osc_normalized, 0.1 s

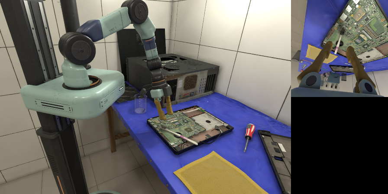R 301 204 867, 32 -14 -94, 39 92 0, 40. Camera 386 -390 1235, -26 86 -44, 96 30 1

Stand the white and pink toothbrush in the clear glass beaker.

[0.000, 0.000, 0.000, 0.000, 0.000, 0.000, 0.19]
